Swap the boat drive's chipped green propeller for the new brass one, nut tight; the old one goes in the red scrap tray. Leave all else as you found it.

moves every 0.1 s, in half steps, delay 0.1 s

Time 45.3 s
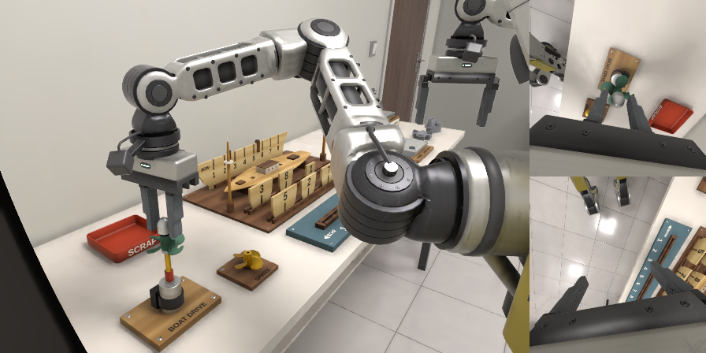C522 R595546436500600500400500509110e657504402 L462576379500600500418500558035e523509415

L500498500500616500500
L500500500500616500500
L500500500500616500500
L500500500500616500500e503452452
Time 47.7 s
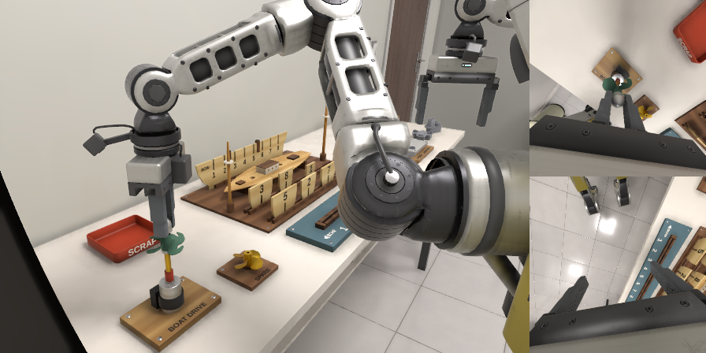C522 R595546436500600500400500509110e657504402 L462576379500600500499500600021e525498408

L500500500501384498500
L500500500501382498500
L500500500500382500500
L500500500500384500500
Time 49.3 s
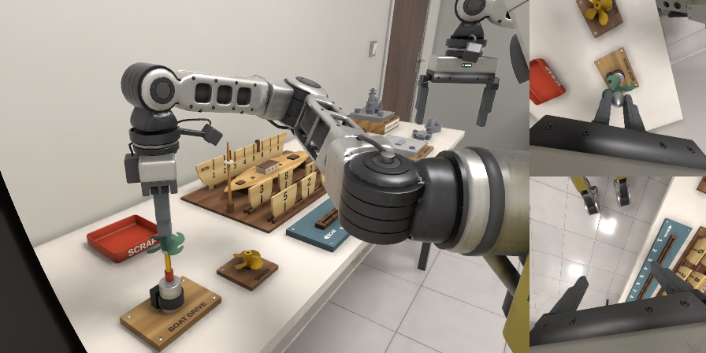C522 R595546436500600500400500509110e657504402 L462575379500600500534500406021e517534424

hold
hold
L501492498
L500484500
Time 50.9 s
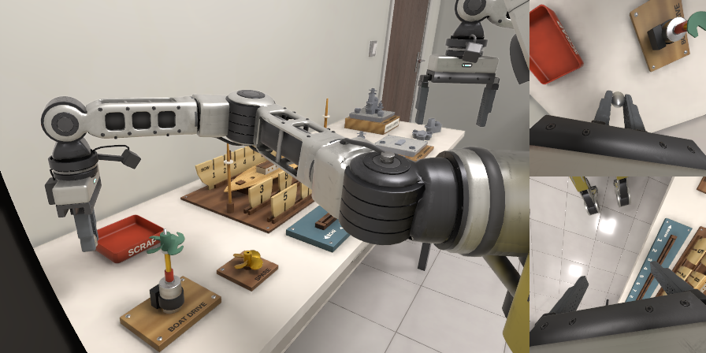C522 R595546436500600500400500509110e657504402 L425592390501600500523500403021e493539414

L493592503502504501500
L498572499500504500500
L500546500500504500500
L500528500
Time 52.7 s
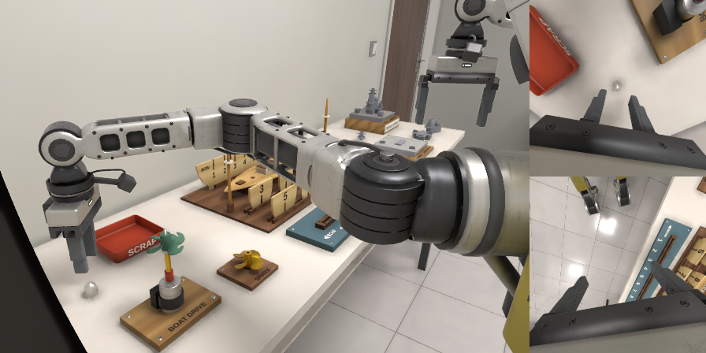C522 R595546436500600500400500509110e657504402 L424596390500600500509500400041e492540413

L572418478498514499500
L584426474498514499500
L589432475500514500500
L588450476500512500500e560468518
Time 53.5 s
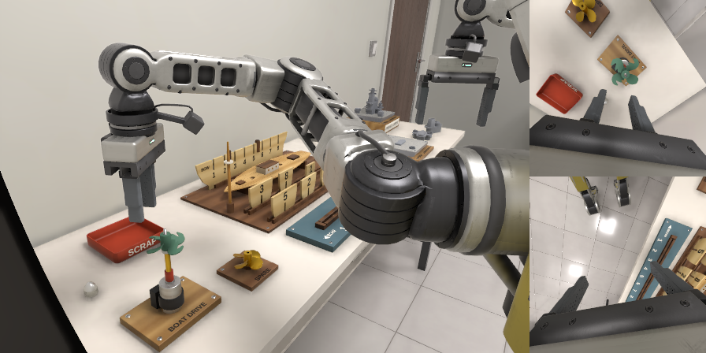C522 R595546436500600500400500509110e657504402 L455569381499600500490500400041e515525421

L527506492
L512504496
hold
L500500500
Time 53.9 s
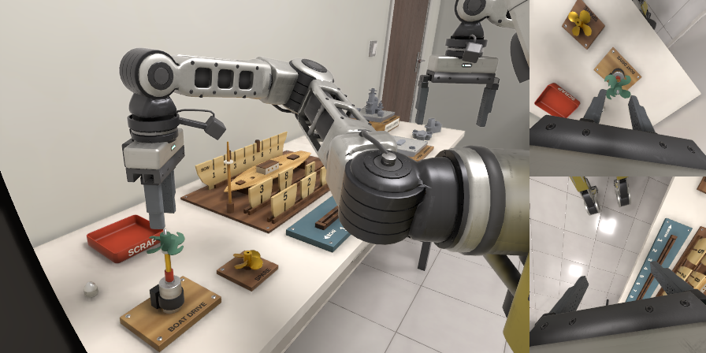C522 R595546436500600500400500509110e657504402 L462571379500600500490500400041e519526423

hold
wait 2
L500506500
L500512500
L500520500
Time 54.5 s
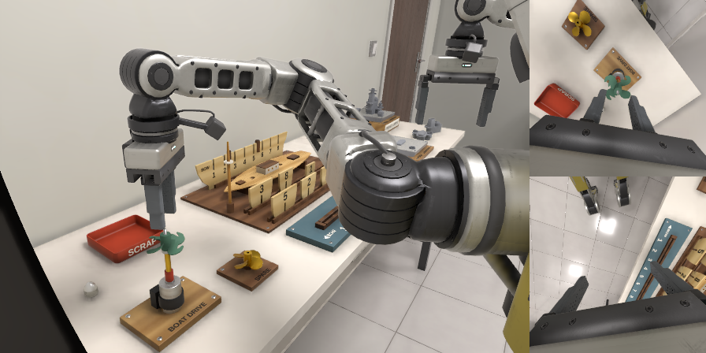C522 R595546436500600500400500509110e657504403 L462571379500600500490500400041e519526423

L500524500499500502495
L500526500
L500524500500500500496
L500518500
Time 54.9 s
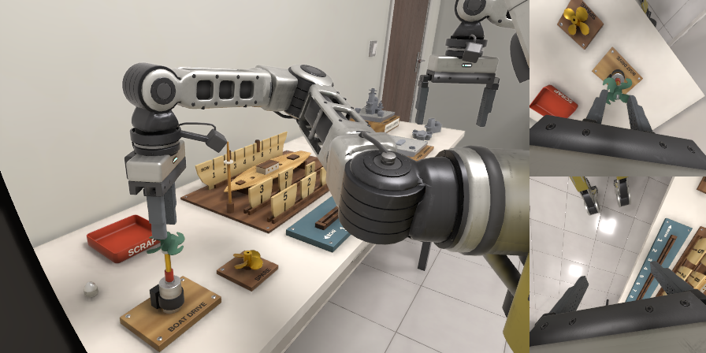C522 R595546436500600500400500509110e657504402 L462576379499600500490500400036e519529423

L498512499
L500506500
hold
hold
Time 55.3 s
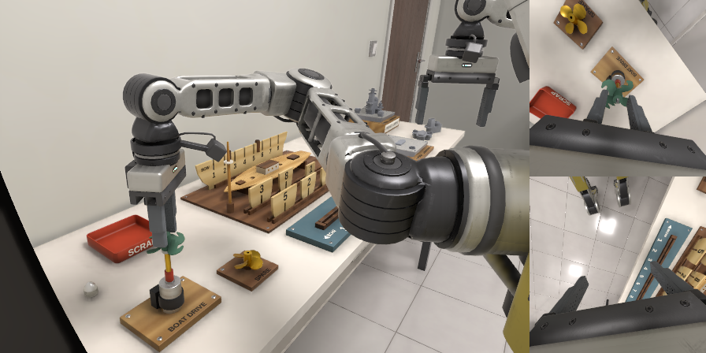C522 R595546436500600500400500509110e657504402 L462579379500600500490500400035e519530424

L500500500500500500475
hold
hold
hold
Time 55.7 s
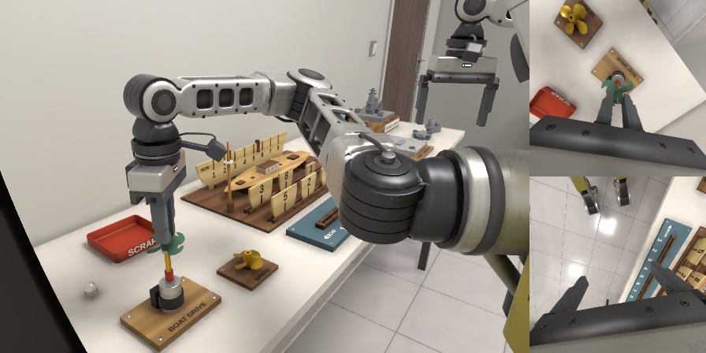C522 R595546436500600500400500509110e657504402 L462579379500600500490500400016e519530424

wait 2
L500492500500500500504
L500484500
L500470500
L500458500
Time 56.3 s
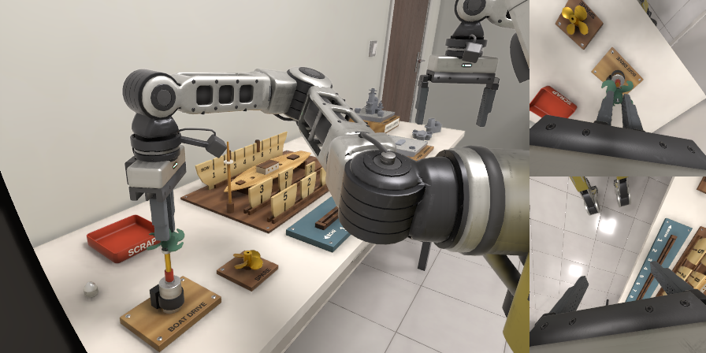C522 R595546436500600500400500509110e657504403 L462577379500600500490500400016e519529423

L498454503
L493456510500502500500
L480468530500504500500
L464482551500508500500
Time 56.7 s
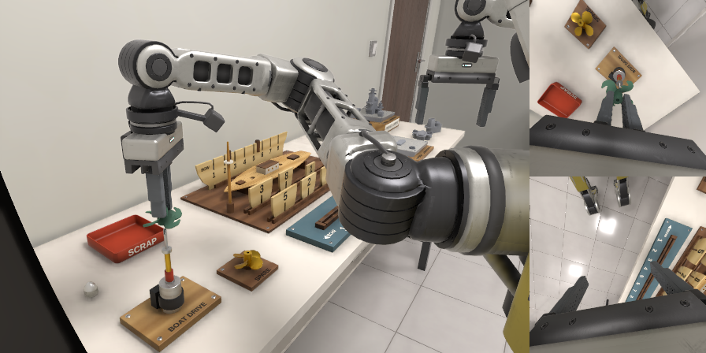C522 R595546436500600500400500509110e657504402 L461567381500600500489500401016e519525422

L451506571500510500500
L443528582500512500500e487516501
L443548587500514500500e483520501
L444558585502514501500
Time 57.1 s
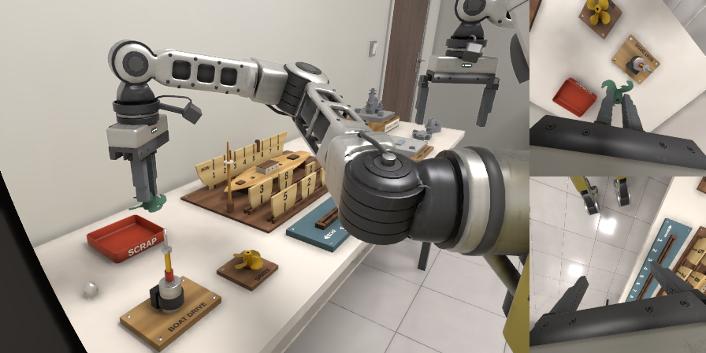C522 R595546436500600500400500509110e657504402 L450570397500600499481499402016e517527422

L443564582502512501500
L443568582502512501500
L443568582502514501500
L443566582502514501500
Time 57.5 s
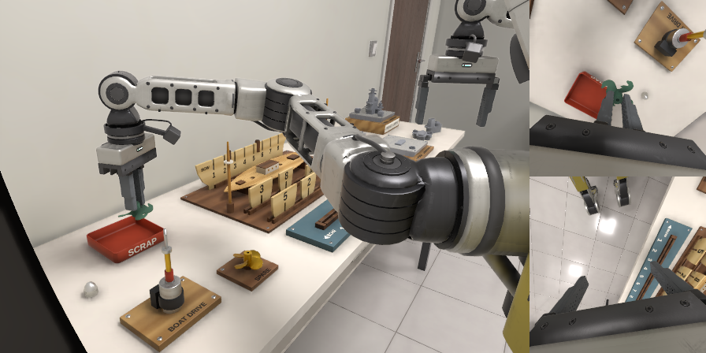C522 R595546436500600500400500509110e657504402 L438584415501600499471499404016e510534422

L445562579502512501500
L451558571502512501500
L463544552502508501500
L476526532502504501500
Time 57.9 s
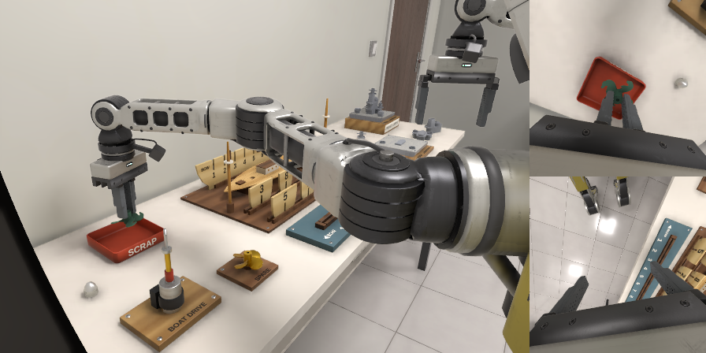C522 R595546436500600500400500509110e657504402 L427597431501600499462499407016e499542418

L489512517
L497504505502502501500
hold
hold
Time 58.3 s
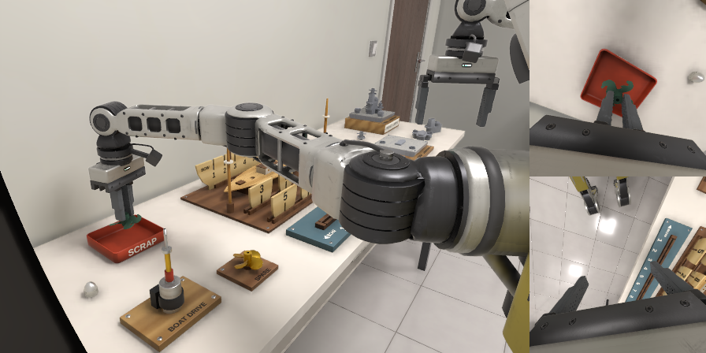C522 R595546436500600500400500509110e657504402 L425599434500600500461500408016e494544415

L500508500
L498518499
L498530499
L500538500
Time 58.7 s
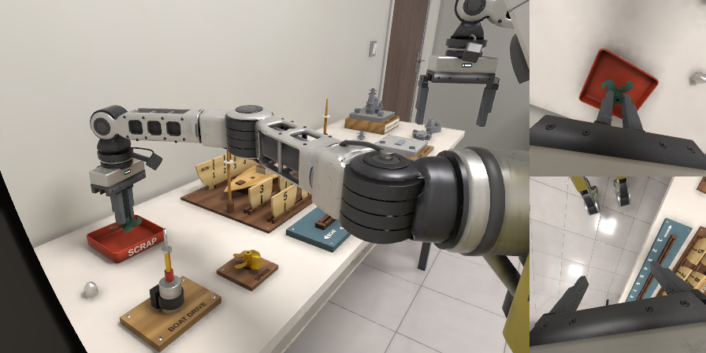C522 R595546436500600500400500509110e657504402 L425602434500600500461500408016e494545415

L500536500
L500528500
L500518500
L500510500500500500524
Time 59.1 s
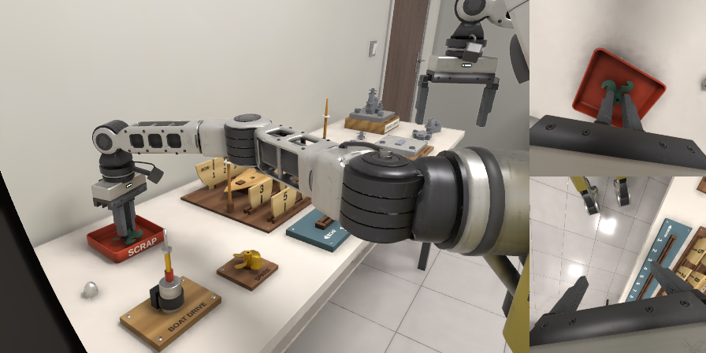C522 R595546436500600500400500509110e657504402 L425609434500600500461500408016e494549415

L500506500
hold
hold
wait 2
L500486500
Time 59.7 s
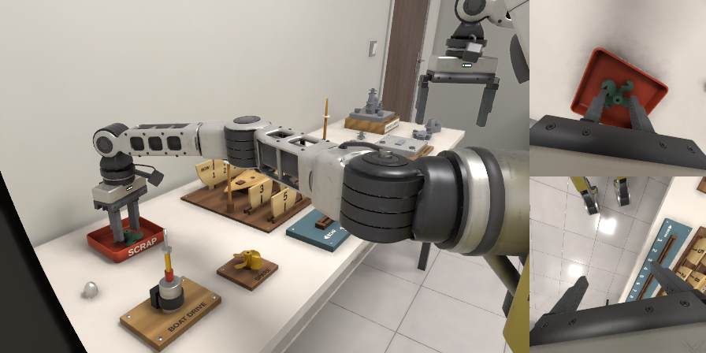C522 R595546436500600500400500509110e657504402 L425611434500600500461500408040e494550415

L501472498
L512456496
L527448492
L558458481
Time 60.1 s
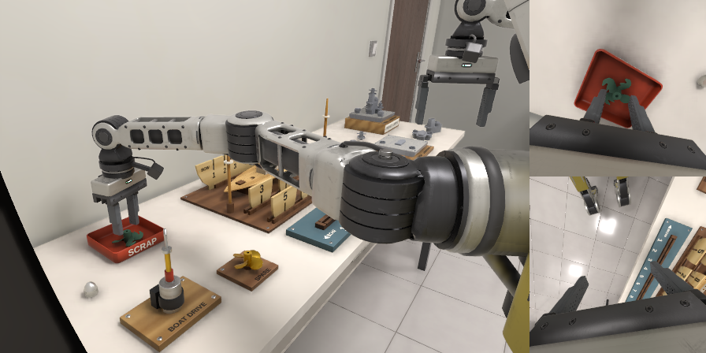C522 R594546436500600500400500509110e657504402 L426605434500600500461500408040e496546416

L585476470
L604490463
L614498458
L620500457
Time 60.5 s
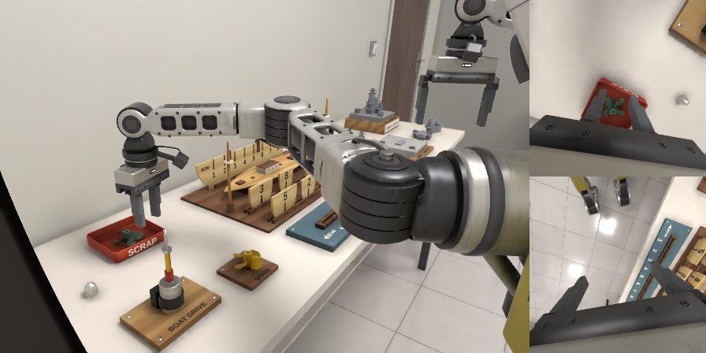C522 R595546436500600500400500509110e657504402 L442599428500600501461500408040e515542424

L621500455
L621500455
L620502457
L614502458
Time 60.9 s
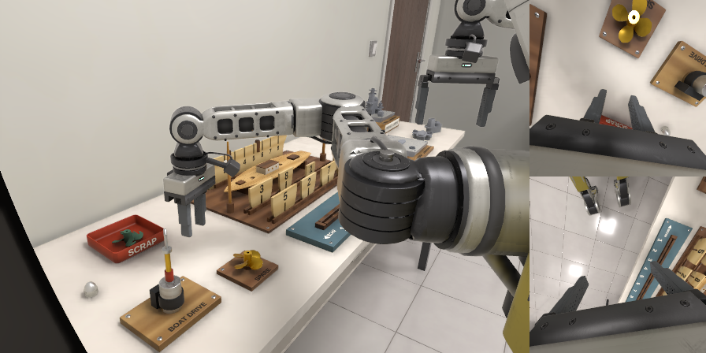C522 R595546436500600500400500509110e657504402 L469598419499600501461501408040e540540427

L605502461
L579502471
L551502481
L525502490
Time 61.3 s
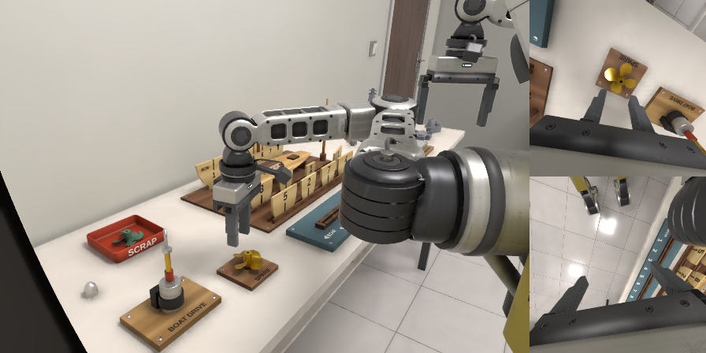C522 R595546436500600500400500509110e657504402 L490598411499600501461500408040e562541422

hold
hold
hold
L498504499
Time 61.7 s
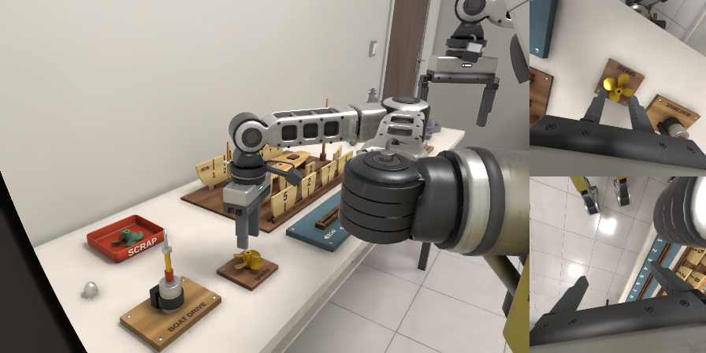C522 R595546436500600500400500509110e657504402 L494599409500600500461500408040e565541421

L498510499
L498520499
L498526499500500500495
L499526497
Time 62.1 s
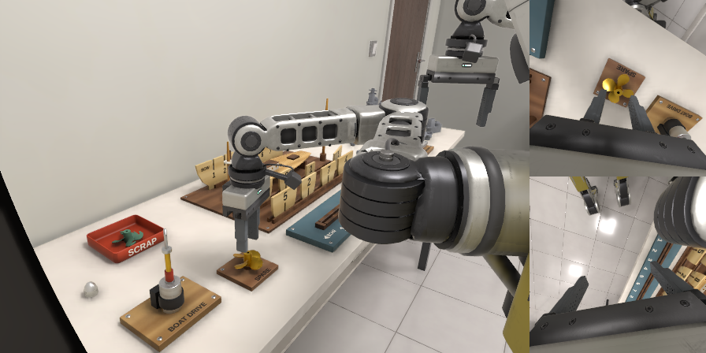C522 R595546436500600500400500509110e657504402 L493601409500600500461500408040e564542422

L501524498500500500496
L500518500
L500512500
L500506500
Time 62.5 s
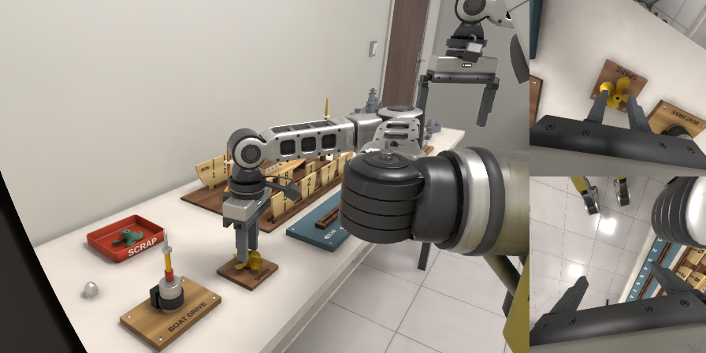C522 R595546436500600500400500509110e657504402 L493606409500600500461500408034e564545422

hold
hold
L500500500500500500473
hold
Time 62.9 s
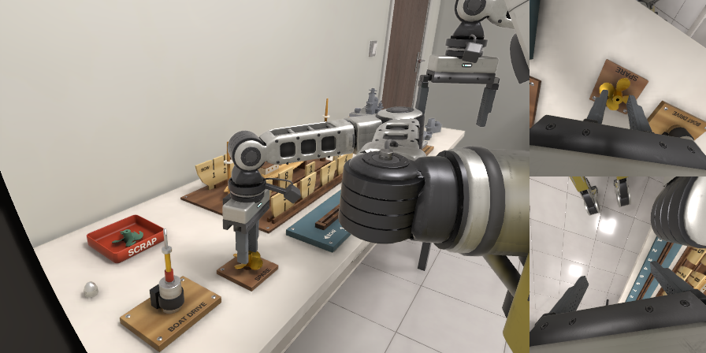C522 R595546436500600500400500509110e657504402 L493607409500600500461500408034e564546422

hold
hold
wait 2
L500492500
L500482500
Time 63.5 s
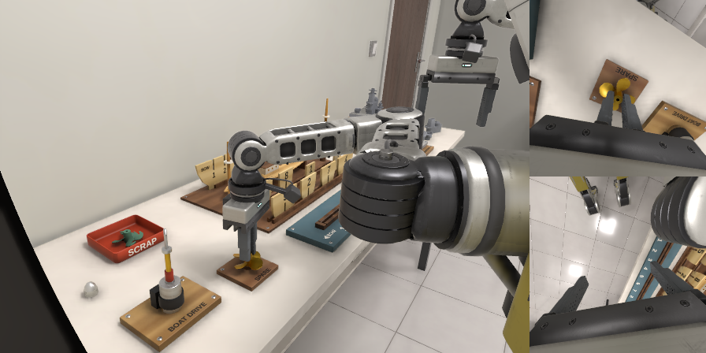C522 R595546436500600500400500509110e657504402 L493607409500600500461500408016e564546422

L498466499
L494452494
L482438483
L468428469
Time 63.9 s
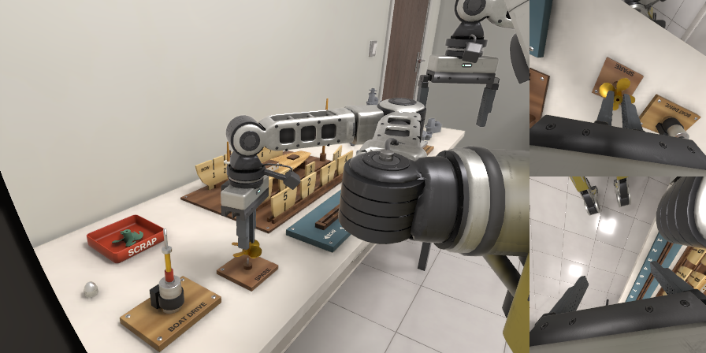C522 R595546436500600500400500509110e657504402 L492598408500600500461500408016e564542422

L452418456e440440511
L443412448
L440410441
L439414440
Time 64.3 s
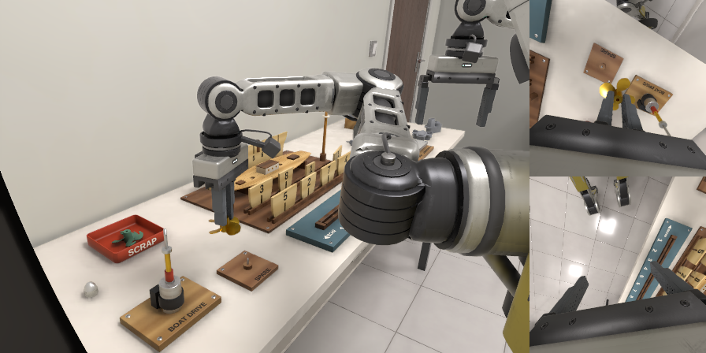C522 R595546436500600500400500509110e657504402 L482580398500600500461500408016e551530424

L441432444
L443456445
L447482450e433468485
L454498457
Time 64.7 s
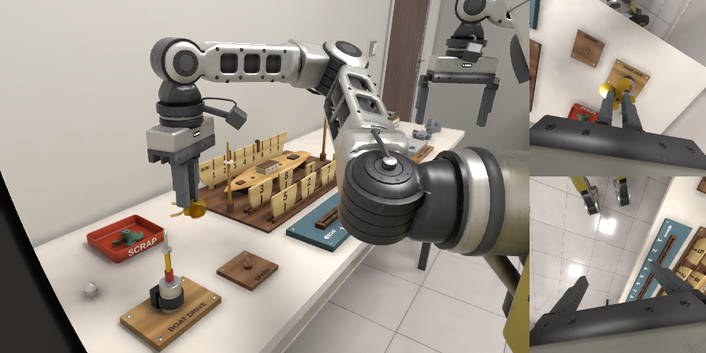C522 R595546436500600500400500509110e657504402 L469567385501600500461500408016e533518422

L466506468
L478506478
hold
L498500499
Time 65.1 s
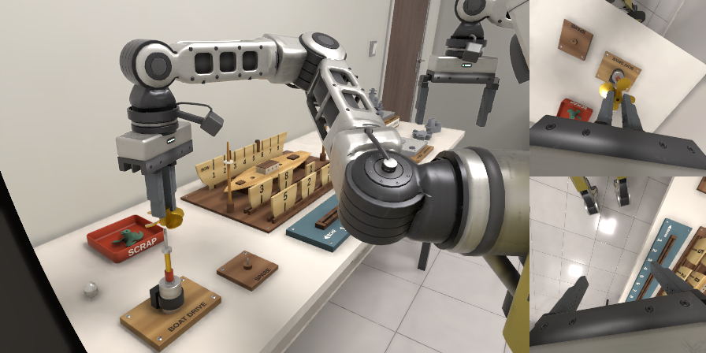C522 R595546436500600500400500509110e657504402 L462568379501600500461500408016e523515419

hold
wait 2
L500502500
L500504500
L500508500
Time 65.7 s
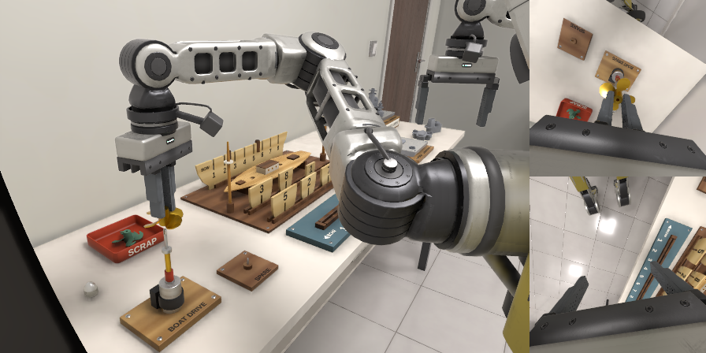C522 R595546436500600500400500509110e657504402 L462568379500600500461500408016e522515419

L500510500
L500510500
L500510500
L500510500
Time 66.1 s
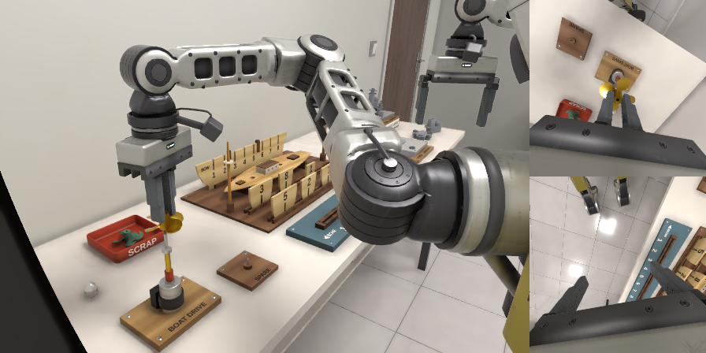C522 R595546436500600500400500509110e657504402 L462570379500600500461500408016e522516419

L500508500
L500506500
hold
hold
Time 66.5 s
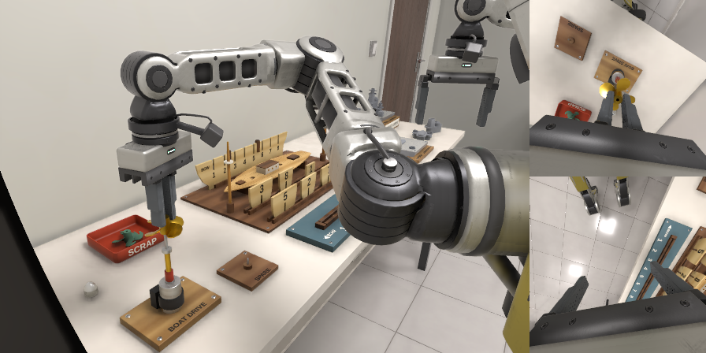C522 R595546436500600500400500509110e657504402 L462572379500600500461500408016e522517420

hold
L500504500
L500510500
L500520500
L500526500
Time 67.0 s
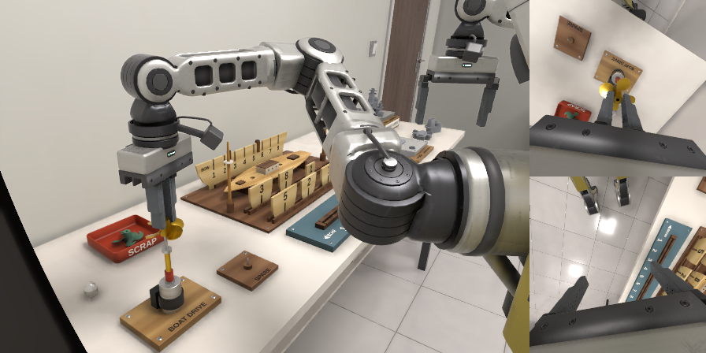C522 R595546436500600500400500509110e657504402 L462573379500600500461500408016e522517420

L500526500
L500522500
L500514500
L500506500
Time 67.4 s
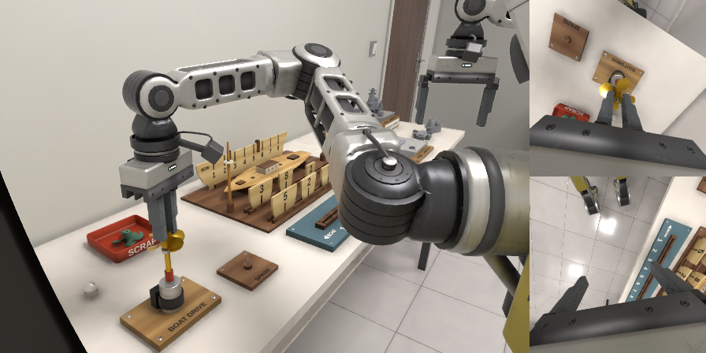C522 R595546436500600500400500509110e657504402 L462578379500600500461500408016e521519421

L500502500
hold
hold
L500502500500500500527
hold
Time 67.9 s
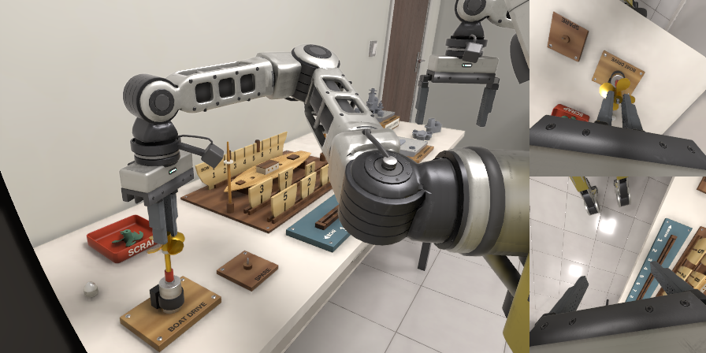C522 R595546436500600500400500509110e657504402 L462579379500600500461500408016e521520421

hold
hold
L500496500
L500488500
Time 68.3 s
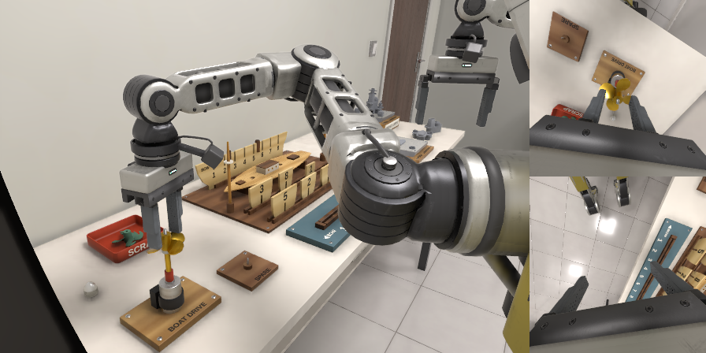C522 R595546436500600500400500509110e657504402 L462579379500600500461500408043e521520421

L500474500
L500460500
L489456505
L470462509e484480487
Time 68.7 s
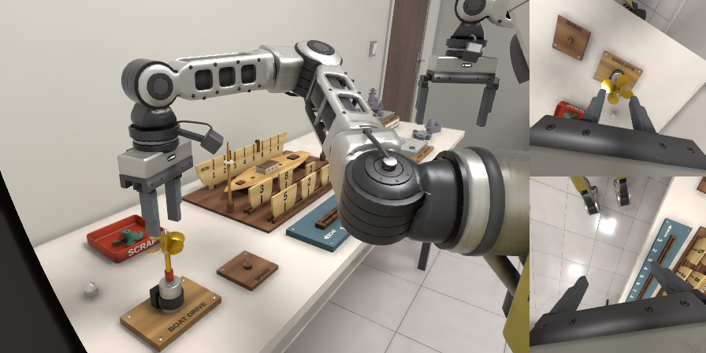C522 R595546436500600500400500509110e657504402 L462572379500600500461500408043e522518420

L442484515
L417512524
L402540529
L399560529
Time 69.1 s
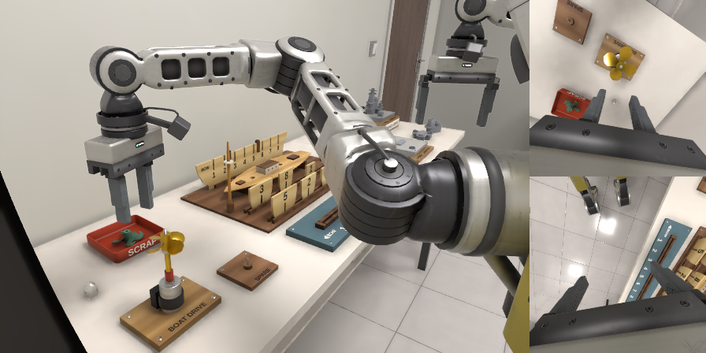C522 R595546436500600500400500509110e657504402 L448571384501600500461500408043e513517417

L403574527501500503500
L409582526
L426590521
L450598515
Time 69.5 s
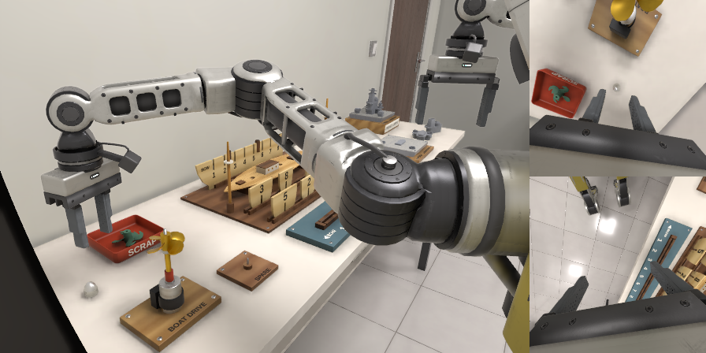C522 R595546436500600500400500509110e657504402 L427588389500600499461500408043e497526413

L473590508
L491568503
L500540500
hold
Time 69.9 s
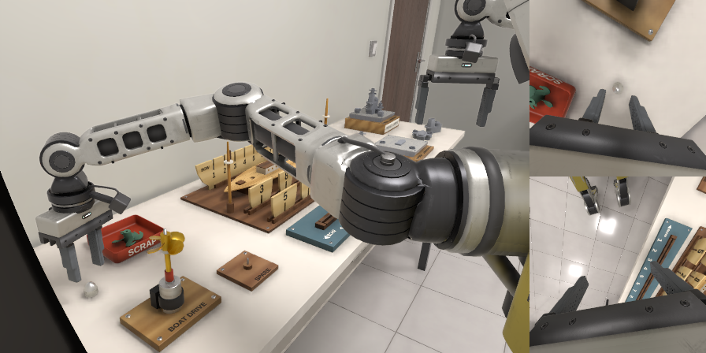C522 R595546436500600500400500509110e657504402 L422605391500600500461500408043e490535411

hold
hold
L500506500
L500514500
L498524499
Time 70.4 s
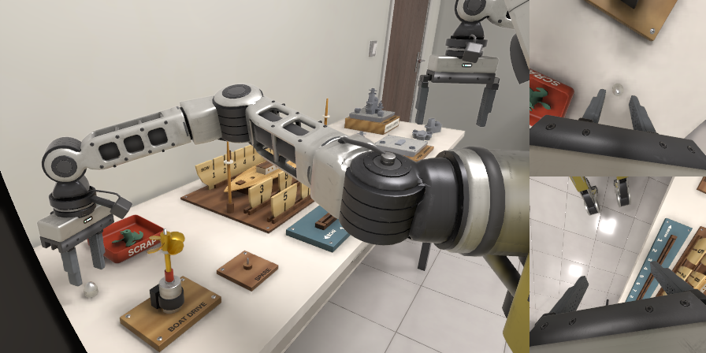C522 R595546436500600500400500509110e657504402 L422606391500600500461500408043e490536411

L498532499500500500497
L500534500
L502530501
L500520500
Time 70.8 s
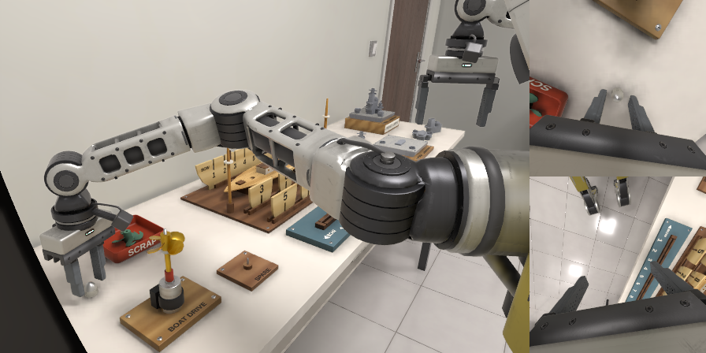C522 R595546436500600500400500509110e657504402 L422612391500600500461500408040e489539411

L499512502
L500506500
L500502500
hold
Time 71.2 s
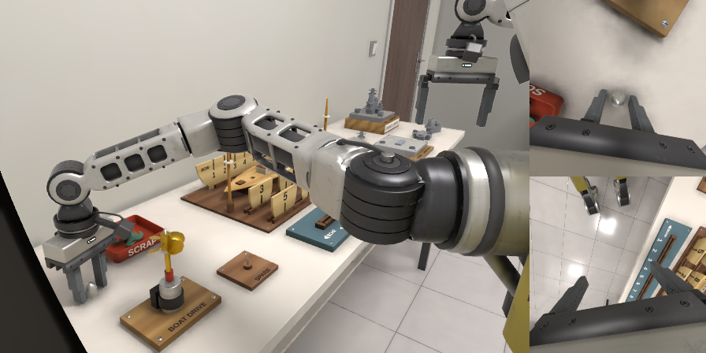C522 R595546436500600500400500509110e657504402 L422615391500600500461500408040e489540411

L500500500500500500470
hold
hold
hold
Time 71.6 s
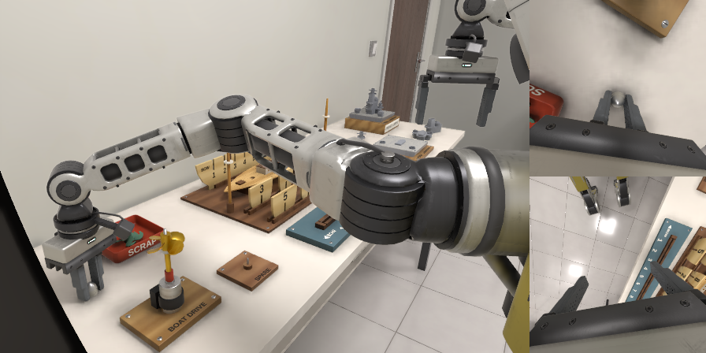C522 R595546436500600500400500509110e657504402 L422616391500600500461500408021e489540411

hold
hold
L500482500500494500500
L500462500500486500500
L500432500500474500500
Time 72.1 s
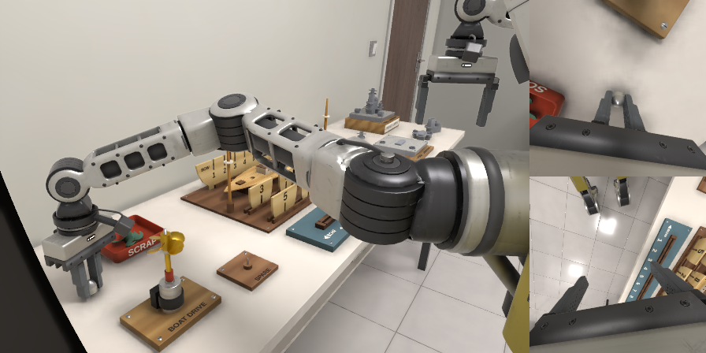C522 R595546436500600500400500509110e657504402 L422613391499600500464500407021e489540411

L503408499501466498500
L515396496501460498500e519452503
L530398491500456500500e532450509
L553408485500456500500
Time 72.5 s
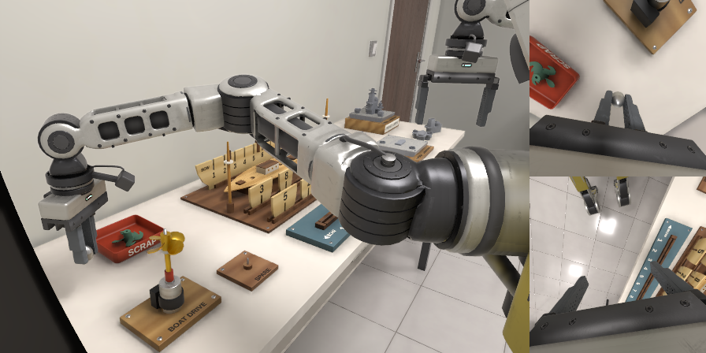C522 R595546436500600500400500509110e657504402 L424593390500600500490500400021e492532412

L574418479498456499500
L586426475498456499500
L590434473500458500500
L586452475501466498500
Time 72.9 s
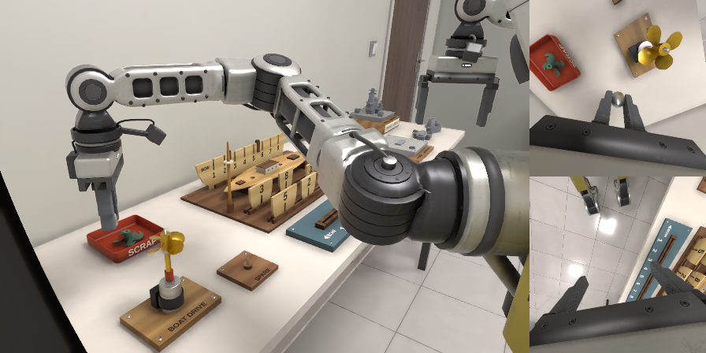C522 R595546436500600500400500509110e657504402 L441575385499600500524500403021e504523416

L579472478499476497500
L568492480499486497500
L559508484
L542512487498500499500
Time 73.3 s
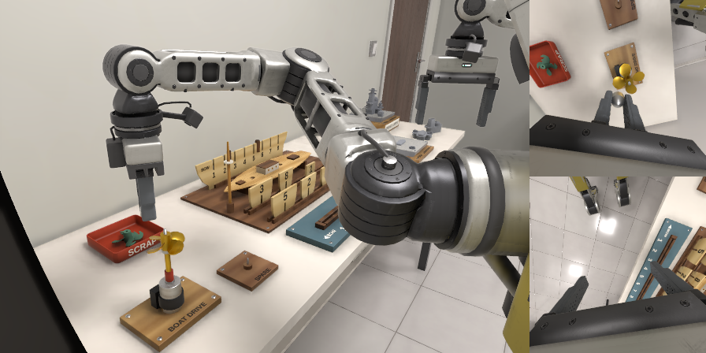C522 R595546436500600500400500509110e657504402 L457570381500600501539501408021e516521420

L525510490
L512506496
hold
hold
